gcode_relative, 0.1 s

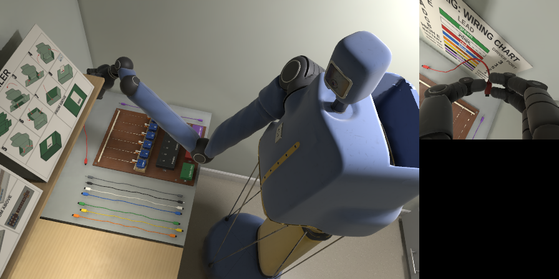R 929 -468 319, 69 -11 -72, 30 -86 41, 5, tips 0 -16 158, 15 8 160, -15 13 160. Base. Camera 493 590 1557, -9 -55 -83, -99 -2 12

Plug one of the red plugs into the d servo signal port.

G91 G1 X-0.6 Y0.6 Z14.6 A2.9 B-1.6 C-3.0 S0.0
